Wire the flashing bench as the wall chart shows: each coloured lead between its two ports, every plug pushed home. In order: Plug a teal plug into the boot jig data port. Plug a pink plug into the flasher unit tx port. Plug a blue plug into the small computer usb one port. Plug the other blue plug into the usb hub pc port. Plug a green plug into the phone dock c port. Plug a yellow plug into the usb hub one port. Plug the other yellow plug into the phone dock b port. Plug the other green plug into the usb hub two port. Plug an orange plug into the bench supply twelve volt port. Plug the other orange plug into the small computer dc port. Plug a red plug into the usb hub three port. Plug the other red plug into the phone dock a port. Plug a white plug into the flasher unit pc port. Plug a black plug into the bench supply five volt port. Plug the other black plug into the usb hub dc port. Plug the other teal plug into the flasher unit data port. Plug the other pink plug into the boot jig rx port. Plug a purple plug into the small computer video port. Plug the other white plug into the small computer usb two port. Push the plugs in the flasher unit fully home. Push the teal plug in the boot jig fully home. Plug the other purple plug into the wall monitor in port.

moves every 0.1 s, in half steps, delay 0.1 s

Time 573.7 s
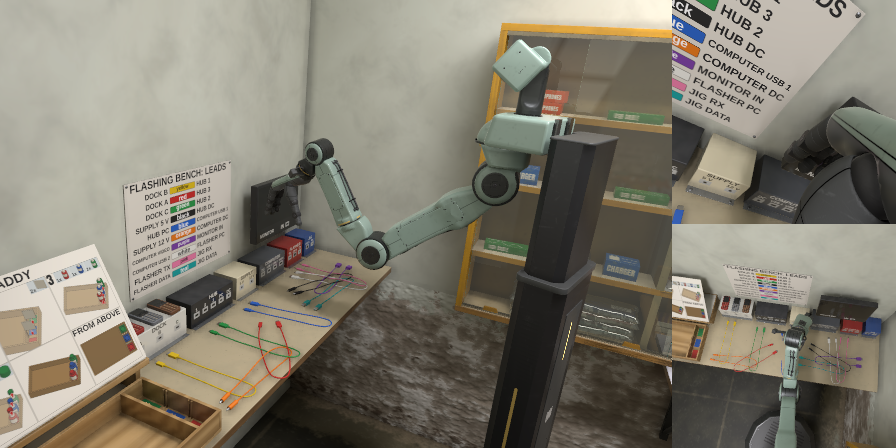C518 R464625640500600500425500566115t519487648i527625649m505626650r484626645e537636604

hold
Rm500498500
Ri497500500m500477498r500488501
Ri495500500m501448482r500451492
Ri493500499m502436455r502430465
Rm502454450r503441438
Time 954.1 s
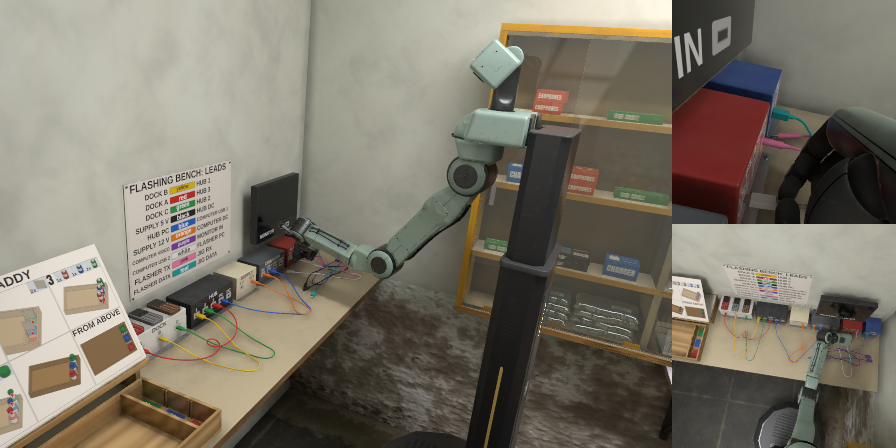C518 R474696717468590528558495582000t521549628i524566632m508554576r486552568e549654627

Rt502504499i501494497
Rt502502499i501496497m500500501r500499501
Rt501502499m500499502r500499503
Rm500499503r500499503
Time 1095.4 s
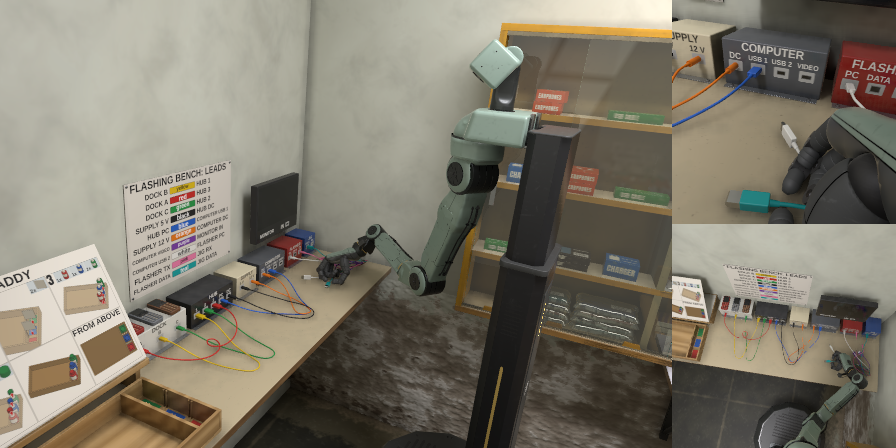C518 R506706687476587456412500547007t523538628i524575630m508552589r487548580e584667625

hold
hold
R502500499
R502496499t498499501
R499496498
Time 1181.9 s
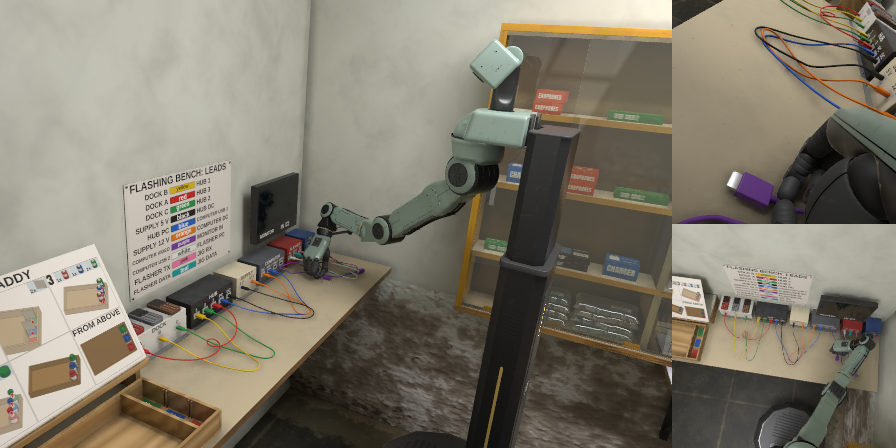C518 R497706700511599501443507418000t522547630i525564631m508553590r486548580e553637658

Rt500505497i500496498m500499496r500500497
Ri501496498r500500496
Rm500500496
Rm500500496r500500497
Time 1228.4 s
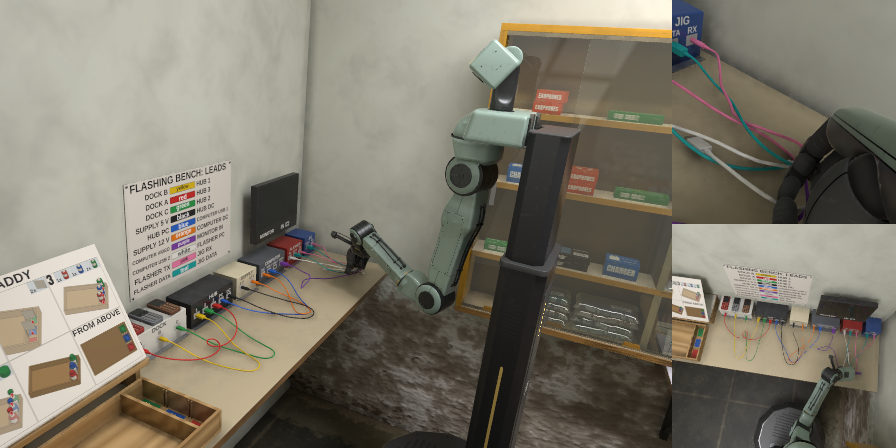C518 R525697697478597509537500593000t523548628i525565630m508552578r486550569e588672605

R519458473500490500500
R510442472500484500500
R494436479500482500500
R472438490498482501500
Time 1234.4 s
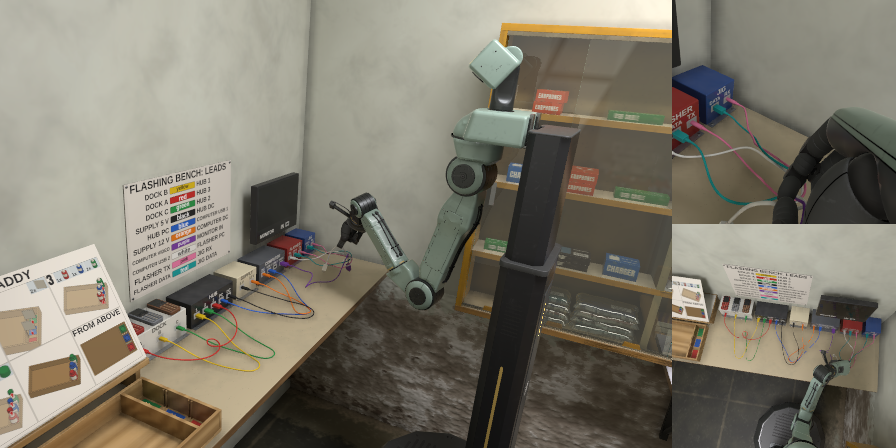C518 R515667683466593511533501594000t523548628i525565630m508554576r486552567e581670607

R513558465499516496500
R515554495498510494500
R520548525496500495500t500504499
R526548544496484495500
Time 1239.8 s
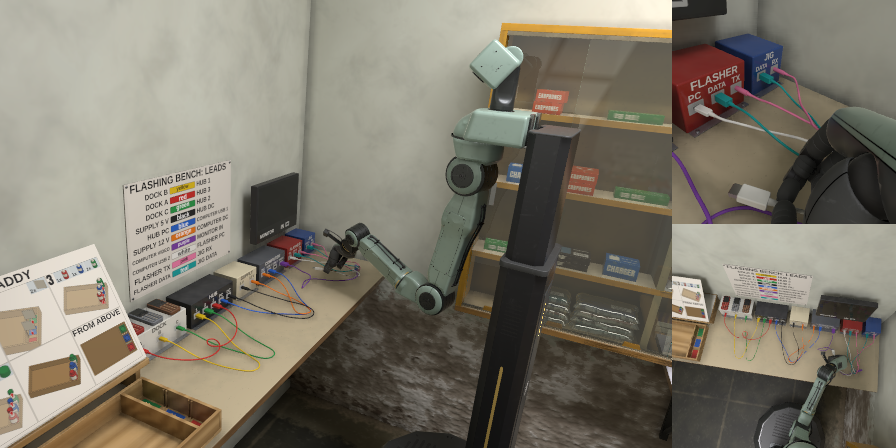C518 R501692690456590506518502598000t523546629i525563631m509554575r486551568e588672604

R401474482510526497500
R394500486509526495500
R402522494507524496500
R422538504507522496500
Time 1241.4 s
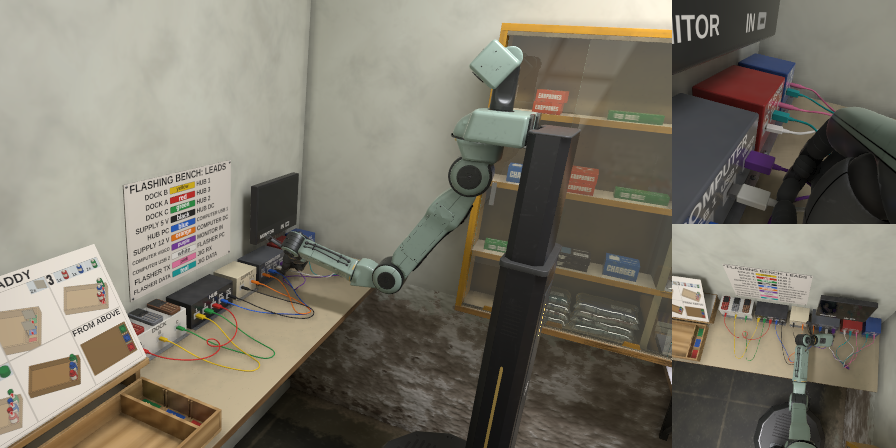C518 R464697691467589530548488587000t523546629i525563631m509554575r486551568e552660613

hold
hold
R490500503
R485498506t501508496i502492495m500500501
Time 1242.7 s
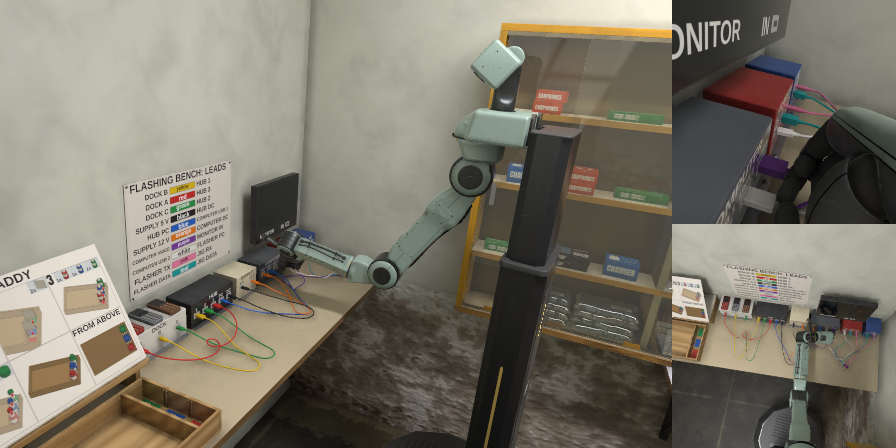C518 R461697692467589530549488587000t520546629i525563631m509554576r486551568e548657615

R500500500t503502498i501498497m500500502r500498505
R500500500t502497500i499506499m499498510r500497508
Rt502494500i499509499m499500509r500499507
Ri498509500m500500507r500499507
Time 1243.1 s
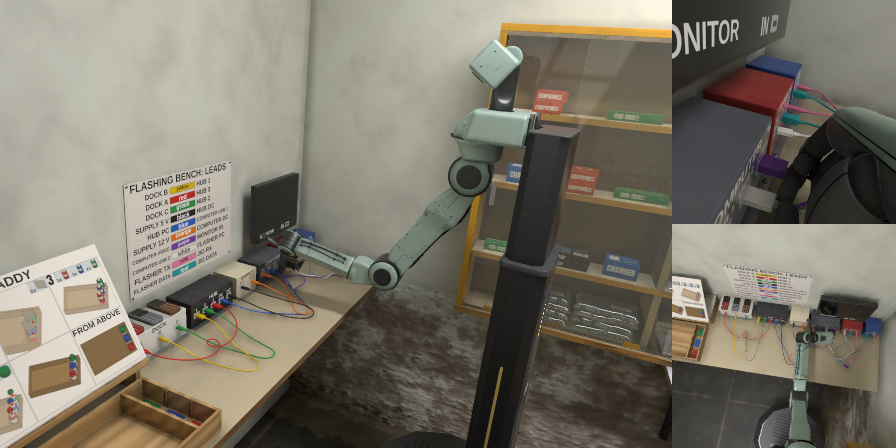C518 R461697692467589530548489587000t521546628i525564630m508553580r486549572e549658614

R499500498499500498500t501494501i499505500
R499502498t501495501i500501500m500500502r500499503
R499500498t501495501m500500502
R501488498
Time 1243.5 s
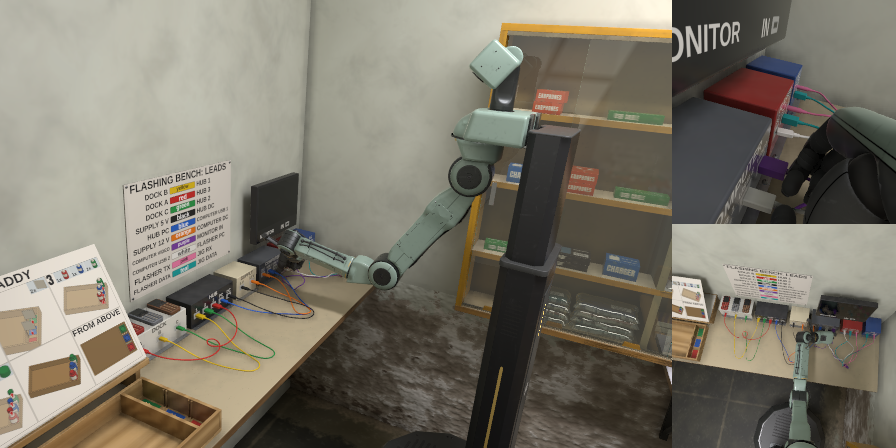C518 R462696692467589530548488587004t522541628i524573630m508553587r486548579e549658615

R509472502t500497501m500499502
R529456519497500505500t499500500
R549454544495500510500t499502500
R555472571495498512500
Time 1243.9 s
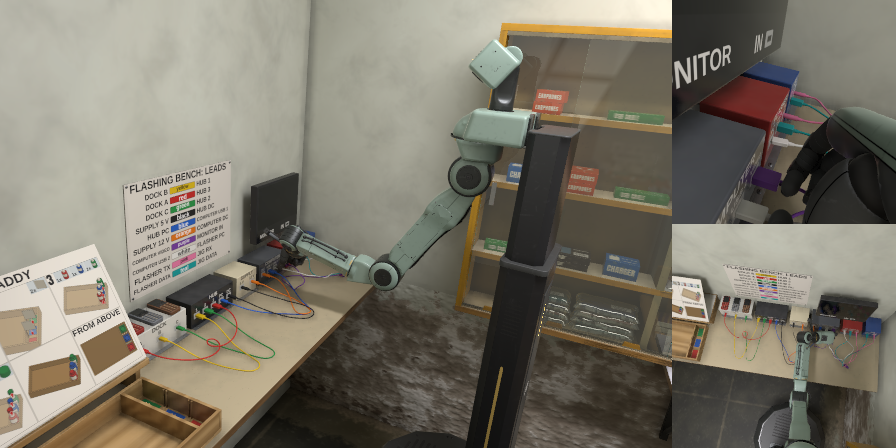C518 R464691693466589529548490587007t523537629i524573630m508553589r486548579e551659615

R551496593495498510500t500502500
R537524597495500510500
R524538589497500509500
R514528552498500507500
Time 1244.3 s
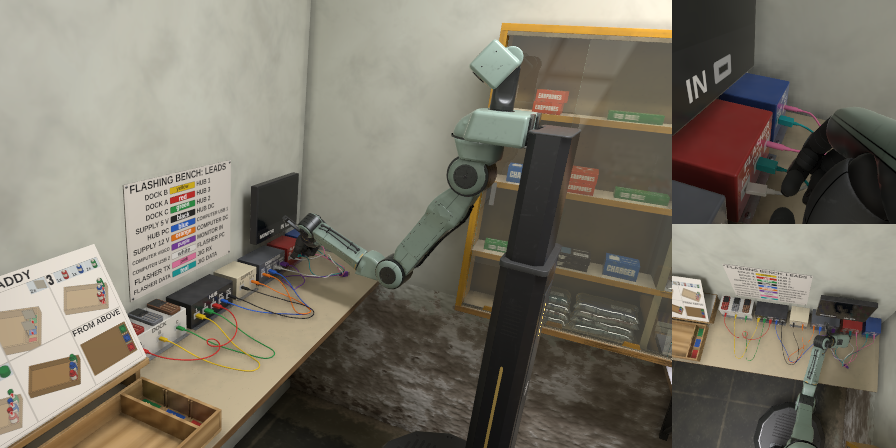C518 R474689712458588525548498588004t522539629i524573630m508553589r486548579e556659622

R505508517
hold
hold
hold
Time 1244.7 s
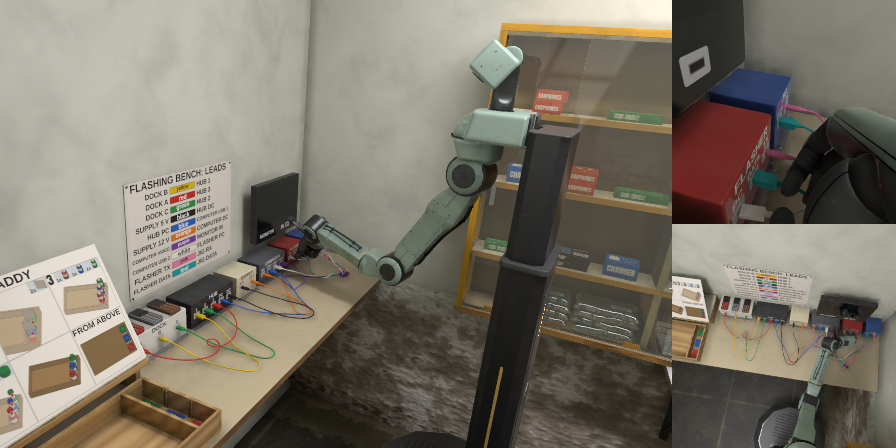C518 R475693719456587524548501588004t522540629i524573630m508553589r486548579e557659626

hold
hold
R498500499
hold
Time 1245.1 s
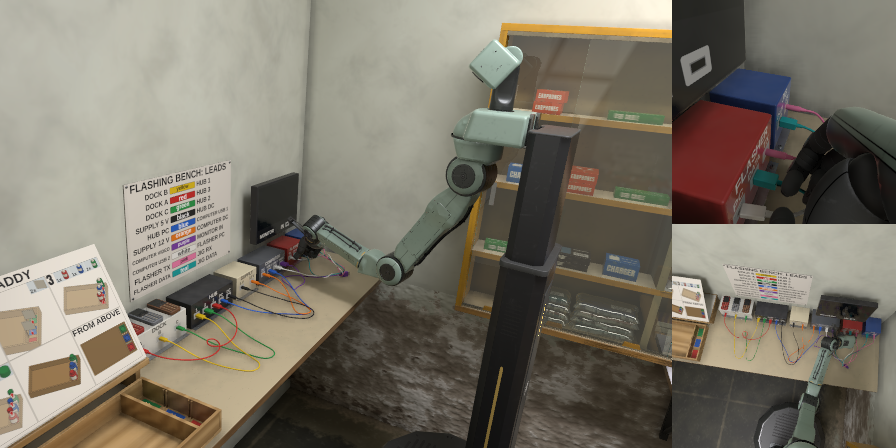C518 R475693719456586524548500588004t522540629i524573630m508553589r486548579e557659625

hold
hold
R499508504
R496514507
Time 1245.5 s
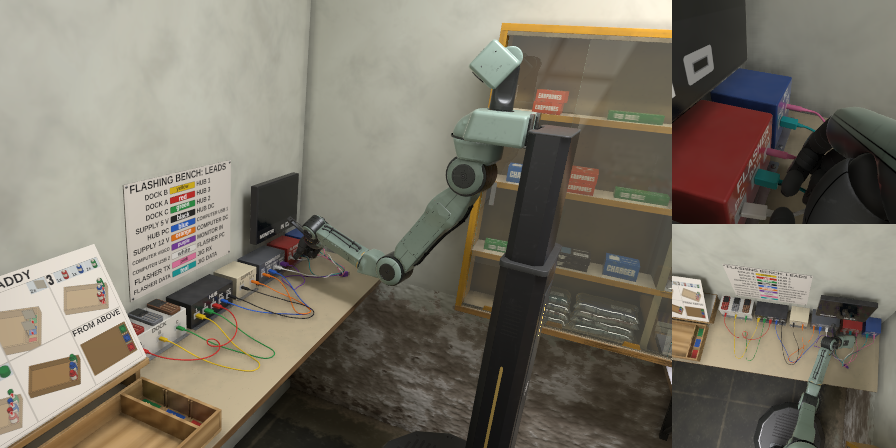C518 R475693719456586524548500588004t522540629i524573630m508553589r486548579e557659625

R497520505
R498522501
R501516498
R501506498
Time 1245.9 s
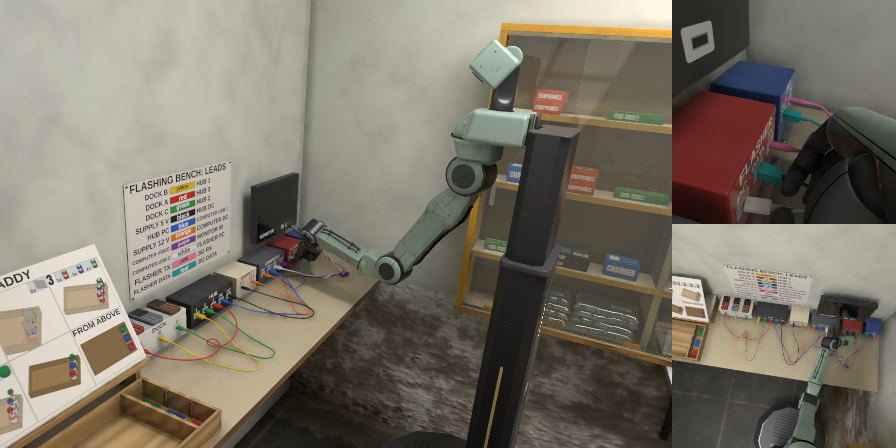C518 R474697720456586524548500588004t522540629i524572630m508553589r486548579e557658626

Ri499501501
hold
Rt500501500i500499501
Rt500505500i500495500
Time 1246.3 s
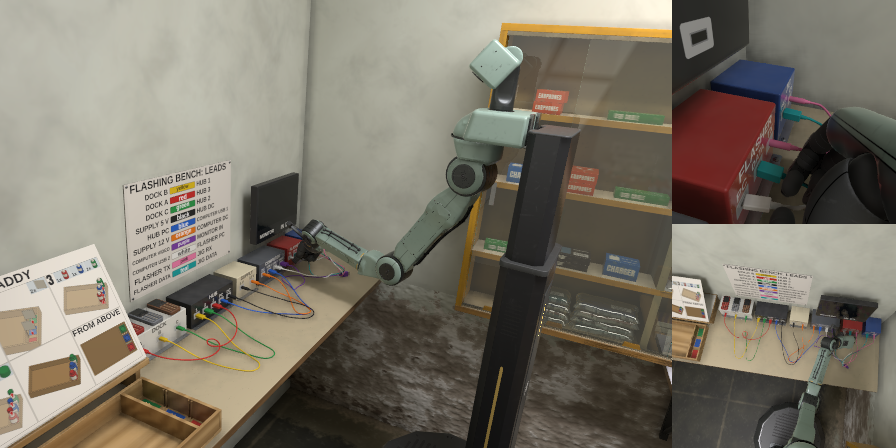C518 R474697719456586524548500588004t522540629i524573630m508553589r486548579e557659626

hold
Rt500504500i501495500
Rt500499500i501495500
Ri501494500
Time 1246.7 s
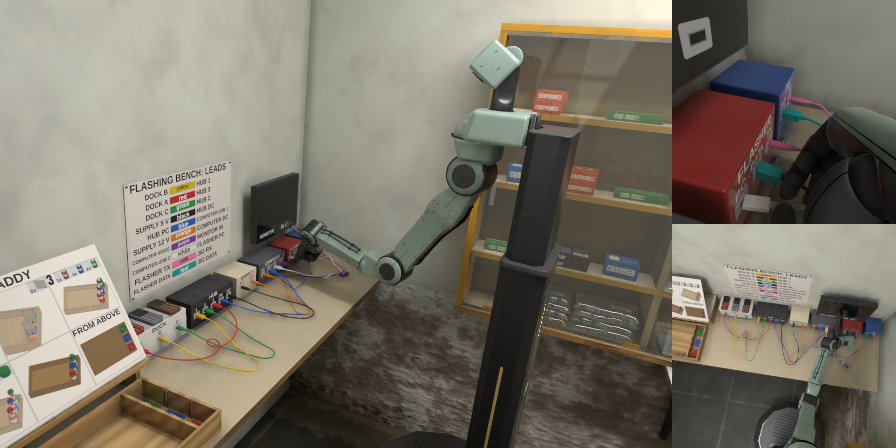C518 R475697719456586524548500588000t522544629i525569631m508552589r486548579e557659626

R498502501i501494499
Rt500501500i500498499
Rt500504499i500497498m500500499r500500499
Rt501507497i501495497m500500496r500500496
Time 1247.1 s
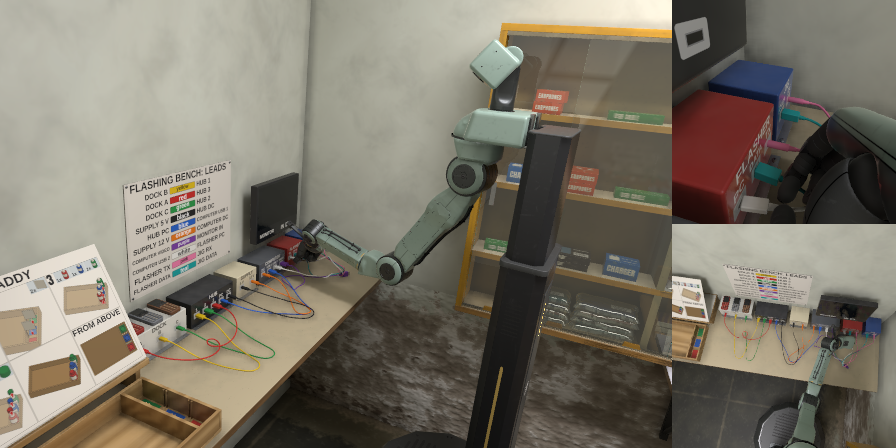C518 R475697720456586524548500588000t522542629i525566631m508552589r486548579e557659626

Rt501506497
Ri501495497m500500496r500500496
Rm500500496r500500497
Rt501505498i501495497m500500496r500500497
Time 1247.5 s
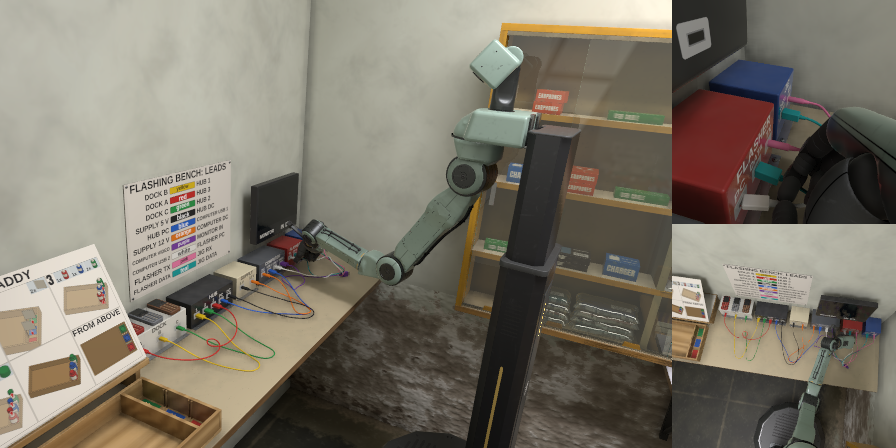C518 R475697719456586524548500588000t522546628i525564630m508553585r486548575e557659626

R495502497t501507497i501492496m500500496r500501497
R494502493t501508497m500500496r500501497
R493502492m500500496r500501497
R493500492m500500497r500501497
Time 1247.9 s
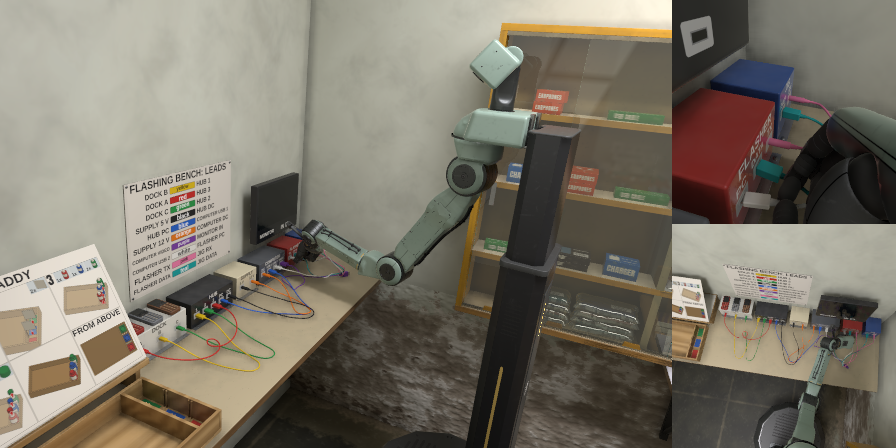C518 R474697719456586524548500588000t522547628i525564630m508553579r486549571e557659625

R494500493m500501497
R495500497i502491495r500501498
Rr500502499
hold
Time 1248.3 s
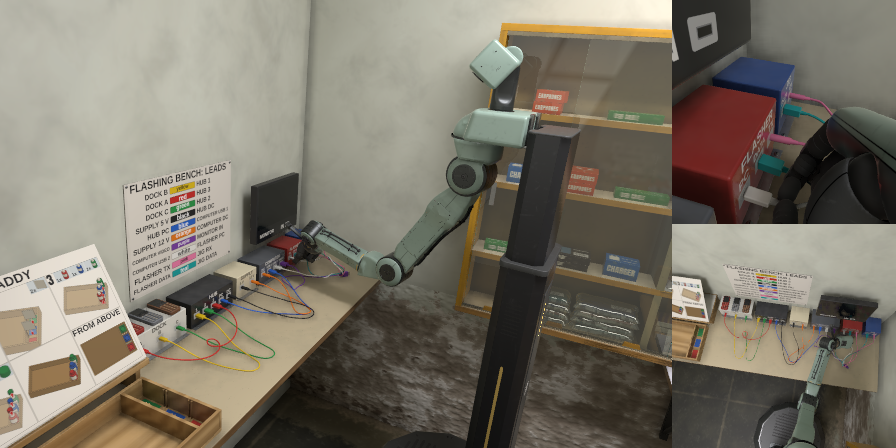C518 R474698717456587524548500588000t522547628i525564630m508554576r486550568e557659625

Rt501508496
R493498504
R487496506
R481494508
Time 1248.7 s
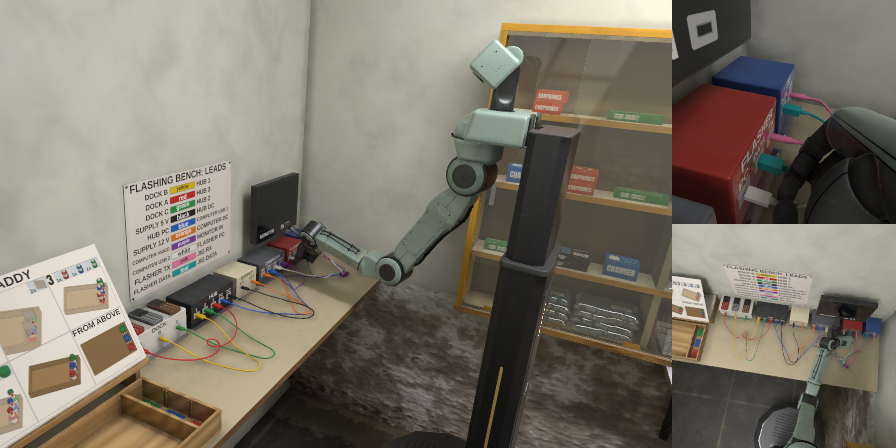C518 R474698717456587524548500588000t522547628i526564630m508554576r486552568e557659625

R478494511
R480494510
R481494508
hold
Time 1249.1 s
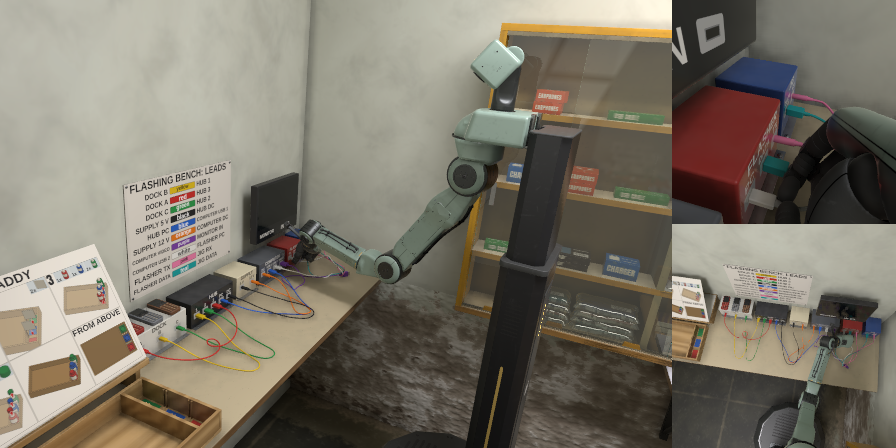C518 R473698718456587524548500588000t520546628i525564631m508554576r486552568e555658626

hold
R490498503
R498500501t503505498i500495497m500500503r500499502
Rt502499500i499503499m500499507r500499506
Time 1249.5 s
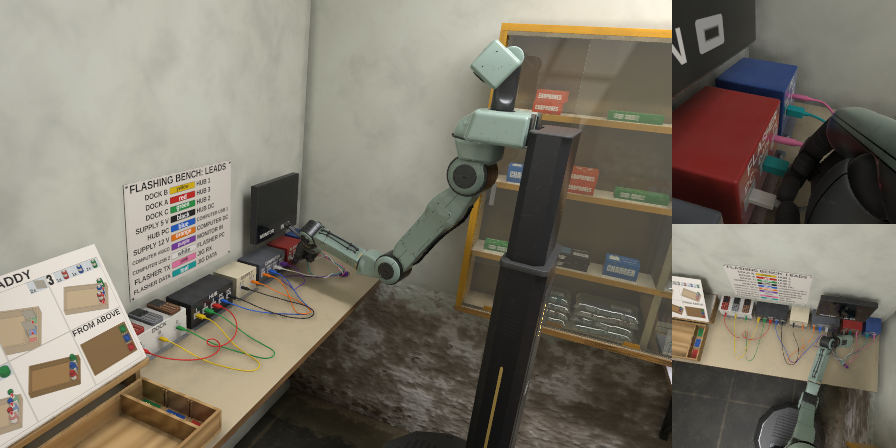C518 R473698718456586524548500588000t520546628i525564631m508554576r486552568e555658626

R498500501t502494501i499508500m500499512r500496509
Rt502493501i499508501r500497508
Ri499508501m500500506r500499506
Rt500498500m500500503
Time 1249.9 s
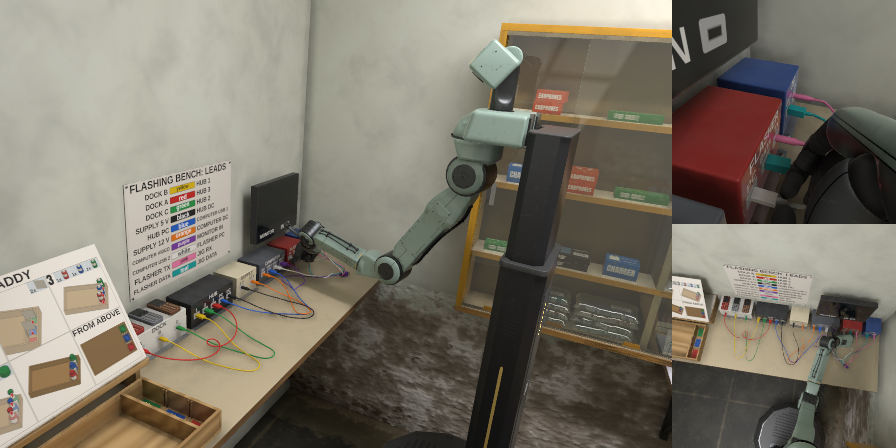C518 R472698718456586524548500588002t522541629i524571630m508552587r487548577e556658625

hold
Ri499503501r500500501
hold
R502492499
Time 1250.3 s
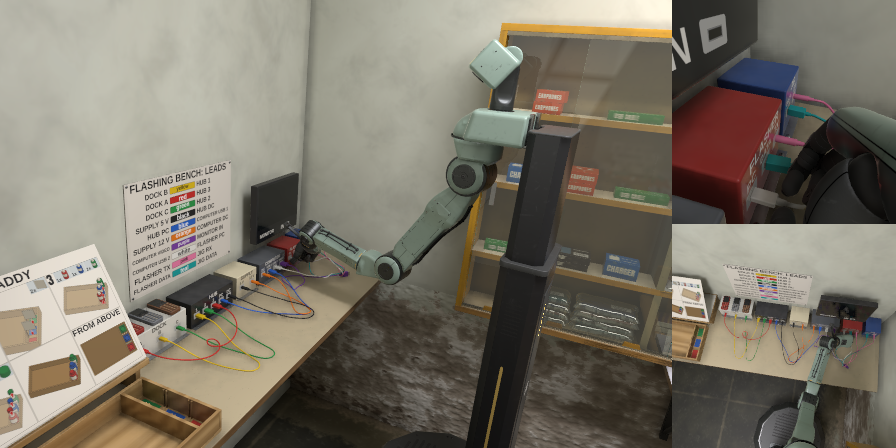C518 R472697718456586524548500588004t522540629i524573630m508552590r486549580e556658625

R506482498
R513476509i500500501
R521472521i500498500
R518480520
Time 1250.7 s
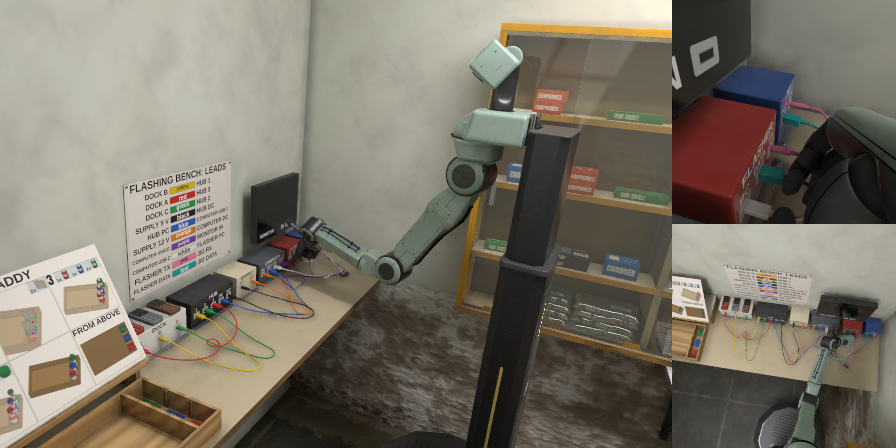C518 R474693719456586524548500588005t522540629i524575631m508552590r487549580e556658626

R509492510i500498499
hold
hold
R509514524
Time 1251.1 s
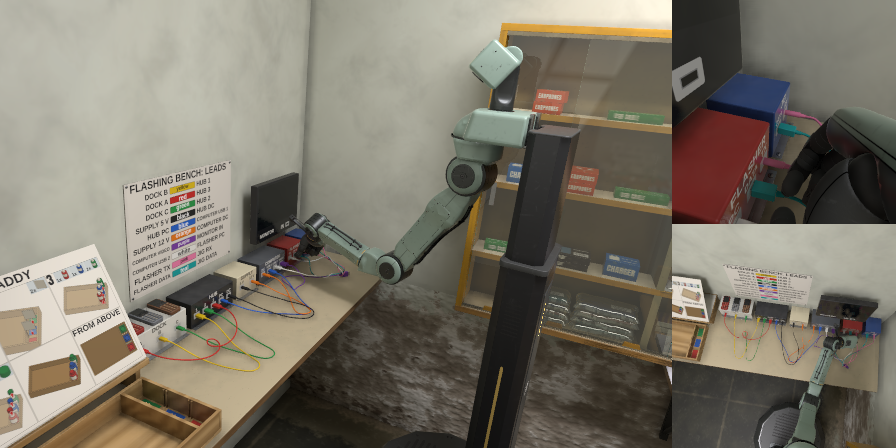C518 R476692721456587524548500588004t522540629i524573631m508552590r487549580e557658627

R519528544
R516532533
R505528511
R500516500
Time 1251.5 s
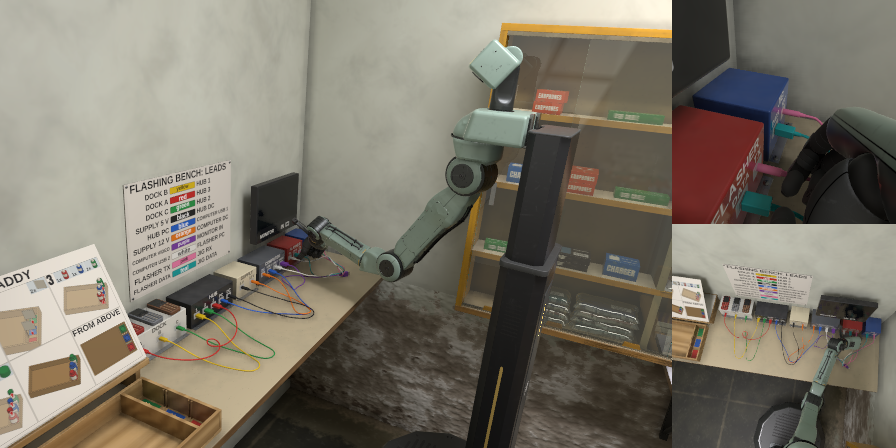C518 R479697728456587524548501588003t522540629i524572630m508552590r487549580e558658630

hold
hold
Rt500501500i500499500
Rt500504500i500496500
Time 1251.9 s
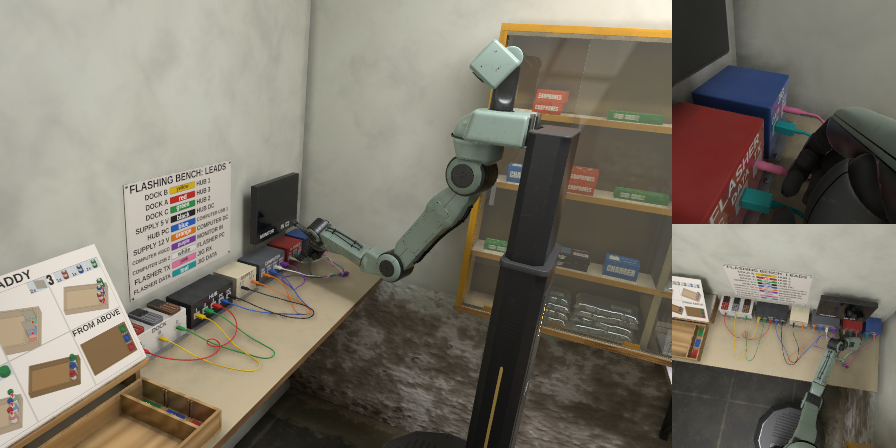C518 R479698728456586524548500588003t522540629i524572630m508552590r487549580e558658629

hold
Rt500504500i500496501
Rt500504500i501495500
Rt500499500i501495500
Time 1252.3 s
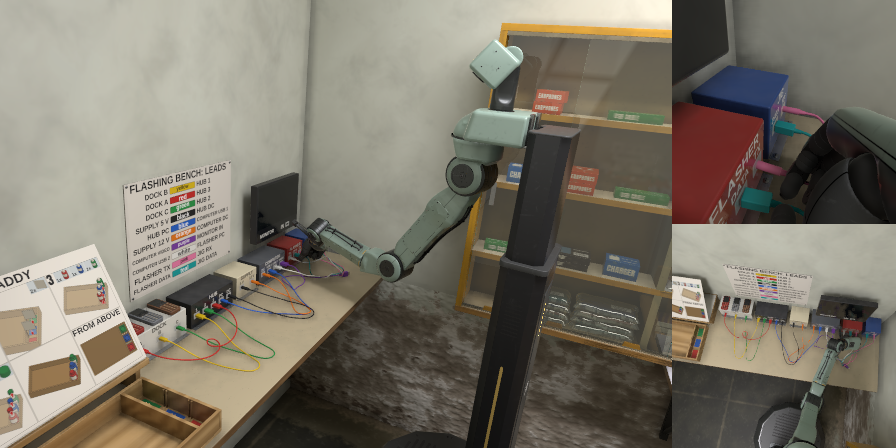C518 R479698728456586524548500588000t522543629i524570631m508552590r487549580e558658629

Ri501494499
Ri501494499
Rt500501499i500498499
Rt500504498i500497498m500500499r500500499
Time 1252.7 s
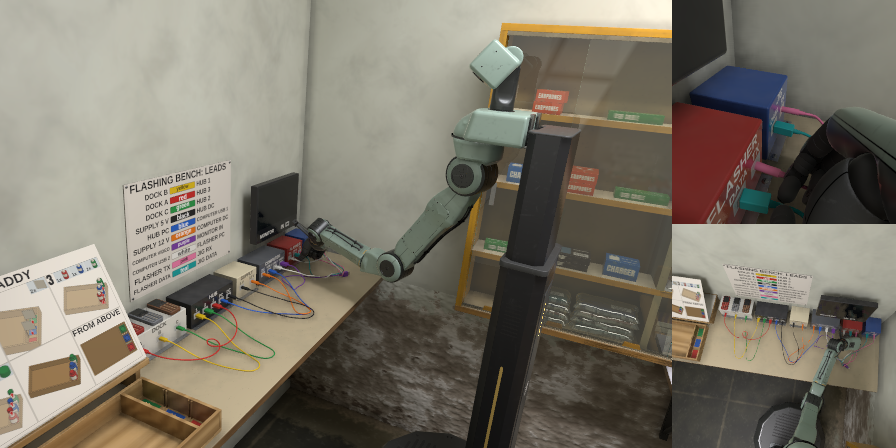C518 R479698728456586524548500588000t522542629i525565631m508552590r487549580e558658629

Rt501507497i501495497m500499496r500500496
Rt500507497
Rt500504499i501497499m500500496r500500496
Rm500500496r500500497
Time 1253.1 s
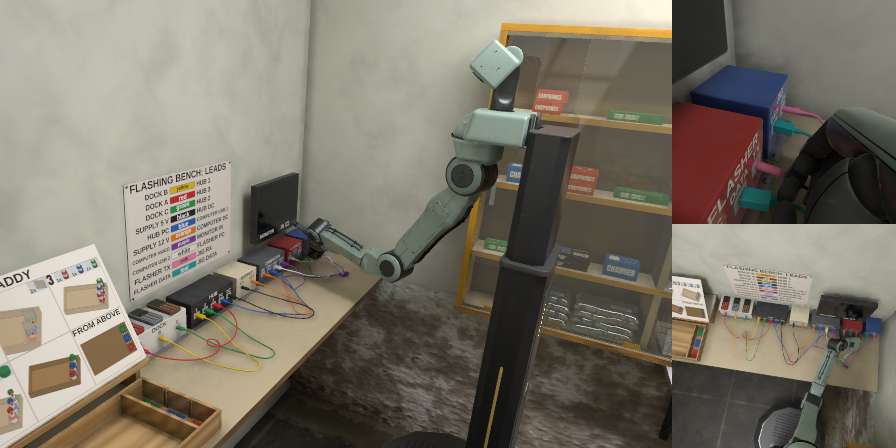C518 R479698728456586524548500588000t523545628i525564630m508552586r487549576e558658629

Ri500497499m500500496r500500497
Rt500503499m500500497r500501497
Rm500501498
R497502497m500501500
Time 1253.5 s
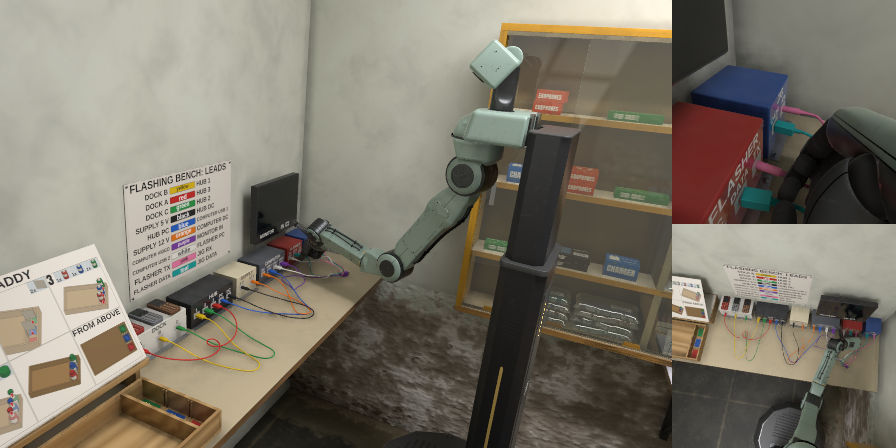C518 R479698728456586524548500588000t523545628i525564631m508552582r487549572e558658629

R496502495r500500501
R496500493m500500501
R496500493t500504498i501496498
Ri501495498
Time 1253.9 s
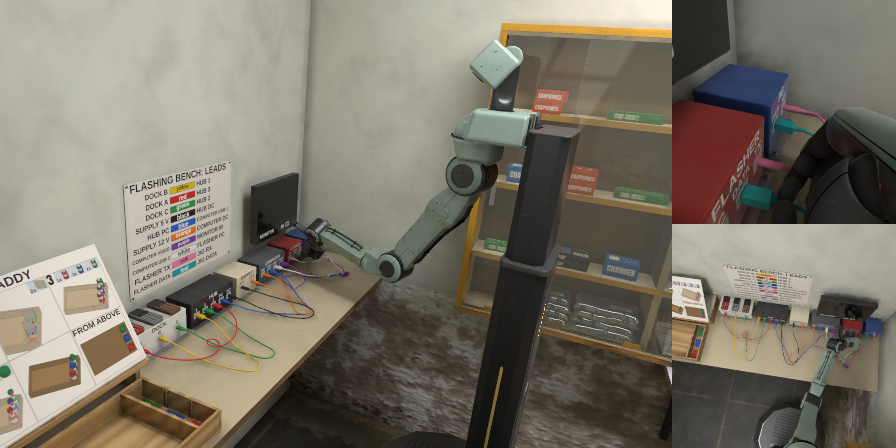C518 R478698727456586524548500588000t523545628i525564631m508553582r487550573e558658629

Rt500505498i501495497m500500499r500500499
Rm500501497r500501498
Rt500503499i501496498m500500497r500501497
Rm500501498
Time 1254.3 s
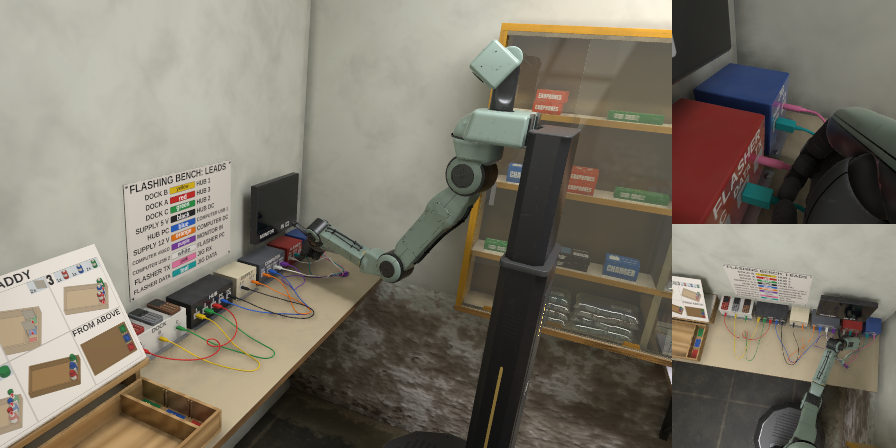C518 R478698726456586524548500588000t523546628i525564630m508553580r486550571e558658629

R496498501
R489498505m500500499
R483498507t500504498i500495498m500500498r500501499
R479498508t501505498r500501498
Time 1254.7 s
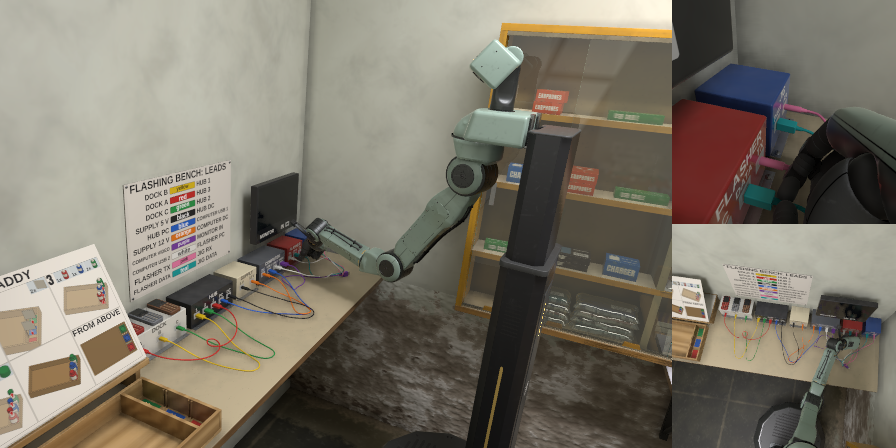C518 R478698727456587524548500588000t521546628i525564631m508553578r486551570e557658629

R479498506i501494497
Rt503506498
Ri502493496
Rt503507497
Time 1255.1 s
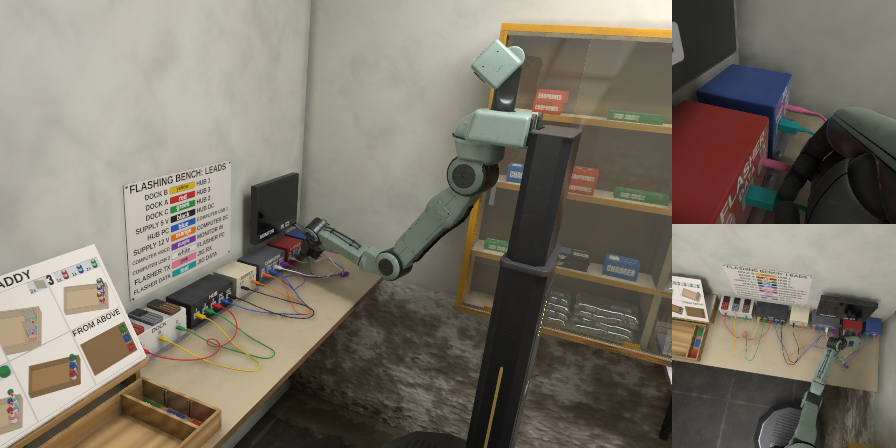C518 R477698727456587524548500588000t520546628i525564630m508554577r486551568e556657630

Ri501492496
Rt503507497i501491496
R489498503t503505498i501494497m500500502r500499502
R496500501t502499500i500501499r500498506
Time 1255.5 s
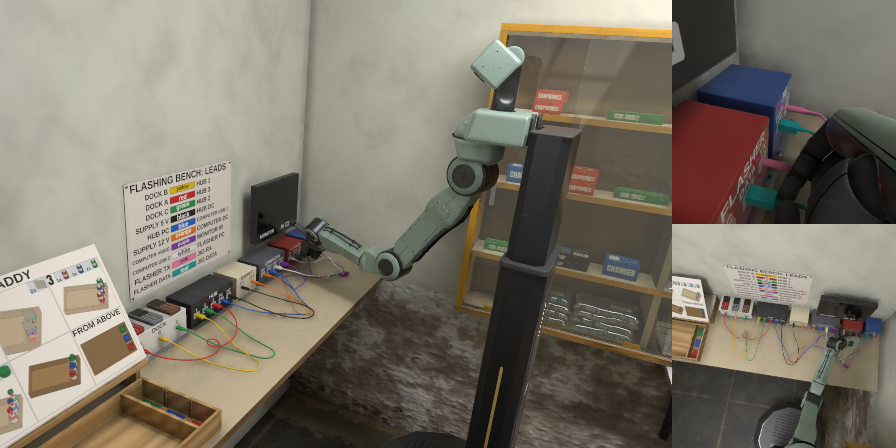C518 R477698727456587524548500588000t520547627i525564630m508554577r486551568e556657630

R498500501t502495501i499507500m500498510r500499506
Rt501494502i498508501m499499510r500499507
Rt502493502i499507501m499499509r500499506
Ri499506501m500500503r500499505
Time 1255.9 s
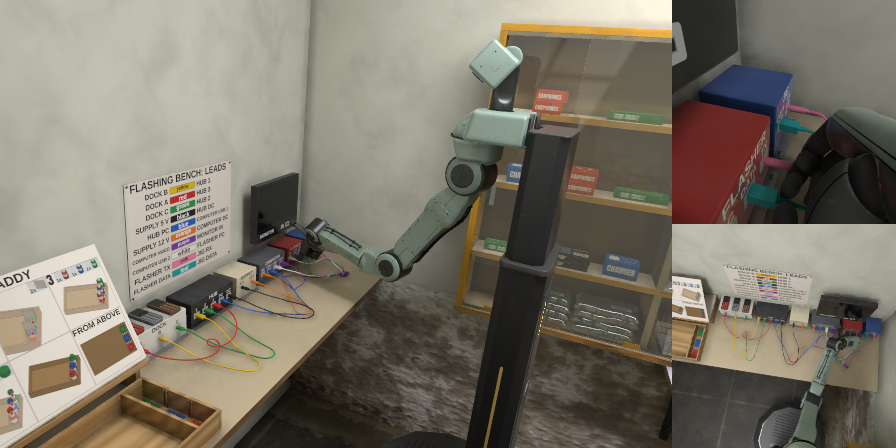C518 R477698727456586524548500588000t521543628i524570630m508552587r487549576e557657629

R501502502t502495501m500501502
Ri499504501m500501501
R500502500
Ri499503502
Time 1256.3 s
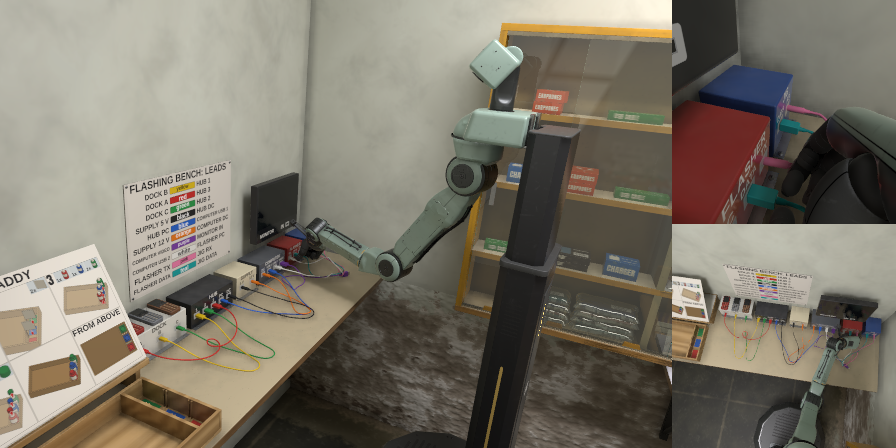C518 R477698727456586524548500588004t523539629i524573630m508552590r487549580e557657629

R501498502
R502486501
R501474496503500497500t500499500
R497472484513500494500t499501500
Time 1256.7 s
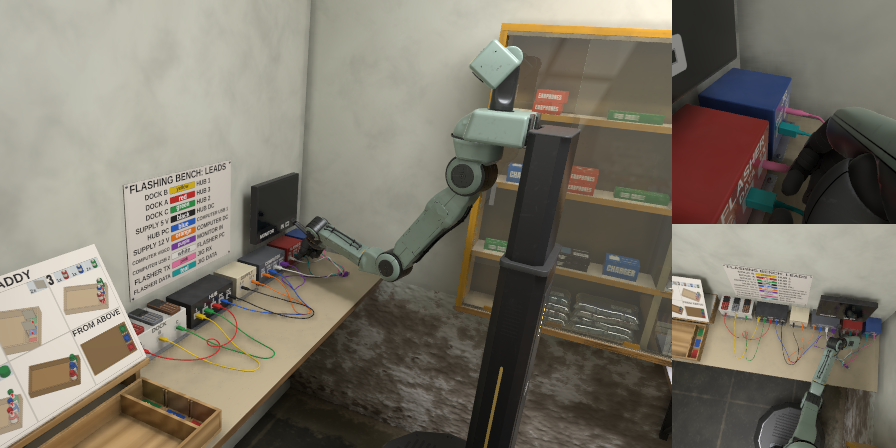C518 R477696727456587524548500588007t523538629i523575632m508553590r487549580e557657629

R496478478519500492500t499502499i500498499
Rt499502500
R499498496503500497500
Rt500501500i500498500
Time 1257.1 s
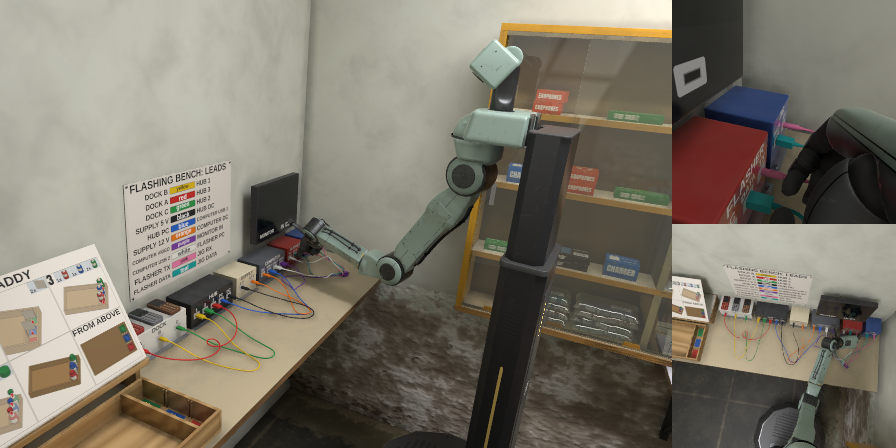C518 R477692724460586532548490587005t522540629i524574631m508553590r487549580e557659626

Ri500499500
R493502490504500499500t500498500i500501500
R479508465513500494500
R472514456518500490500
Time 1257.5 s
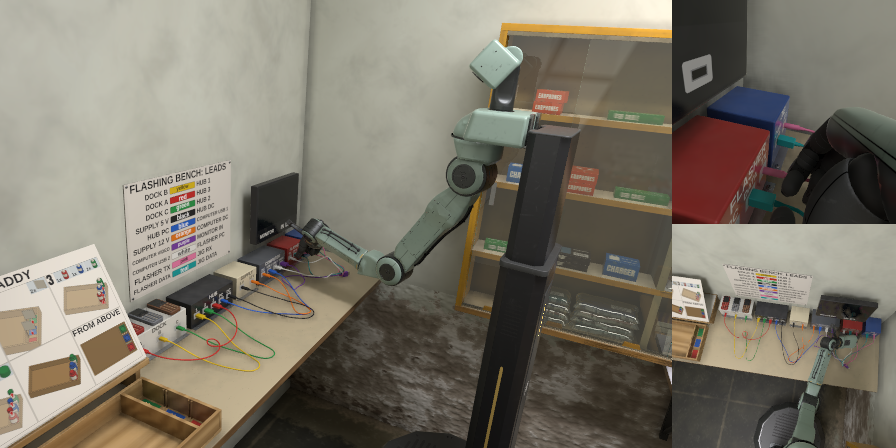C518 R476692722461585534547487587005t522539629i524574631m508553590r487549580e557659625

R484520475
R497522497
R504518505
R503510503
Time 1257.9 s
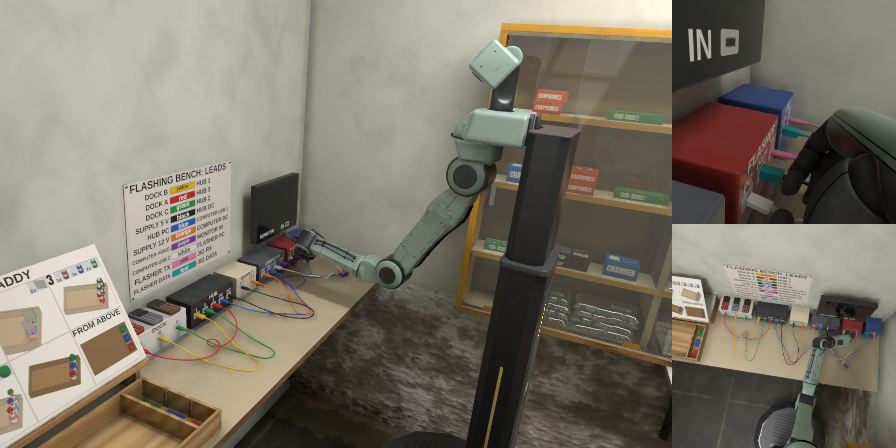C518 R473696718464584540547479586006t522538629i524574631m508553590r487549580e556660621

hold
hold
hold
hold
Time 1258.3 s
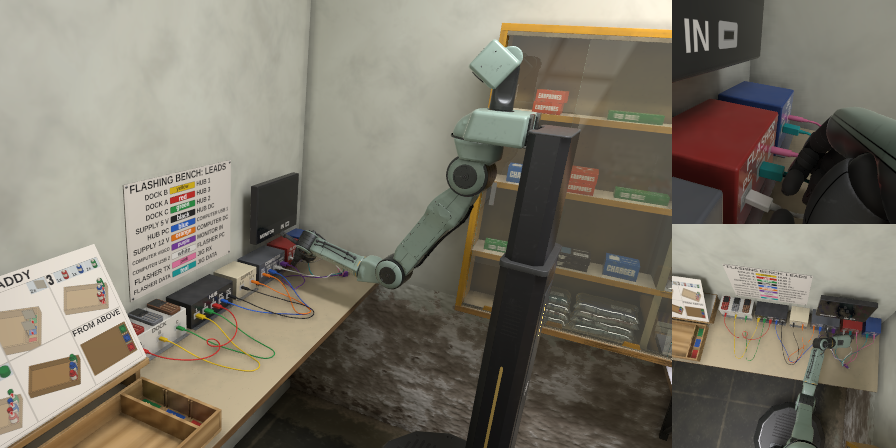C518 R474697718463584540547480586006t522538629i524574631m508553590r487549580e556660621

hold
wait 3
Rt500504500i500497500
Rt500506500i500495500
Ri501495500
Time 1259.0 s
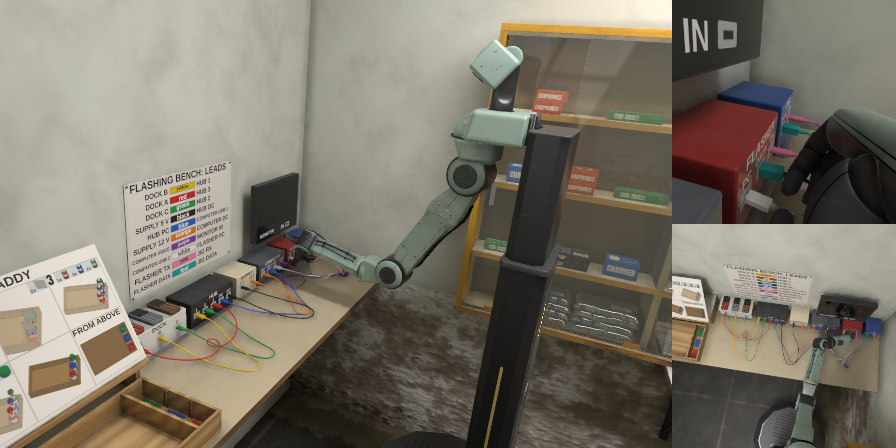C518 R474697718463584540547480586006t522539629i524574631m508553590r487549580e556660621

Ri501494500
Rt500503500i501494500
Rt500503500i500495500
Rt500504499i500495499
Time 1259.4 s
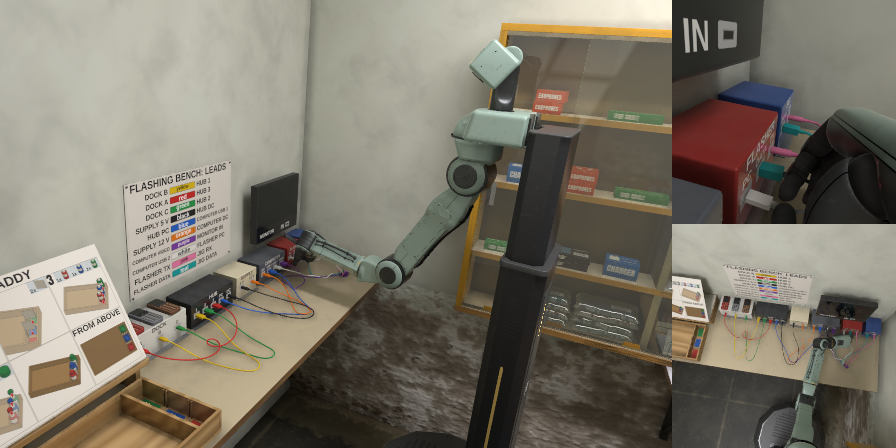C518 R474697718463584540547480586000t522544629i525567631m508553590r487549580e556660621

Rt500504500i500495499
Rt500501500i500499500
Rt501502498i501497498m500500499
R500500500t501505497i501494497m500500496r500500497
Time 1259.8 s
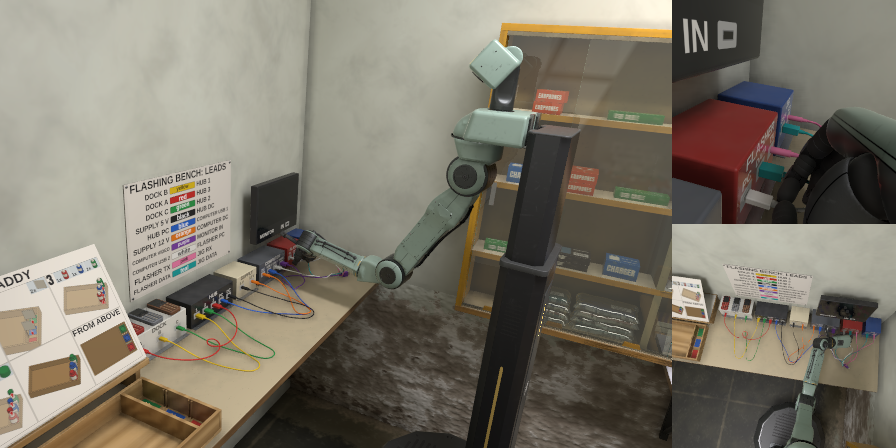C518 R474697718463584540547480586000t522546630i525564632m508553590r487549580e556660621

Rt501506497i501494497
Ri501494497m500500496r500500496
R498500501t501508496i501493496m500500496r500500497
R495498504m500500496r500500497
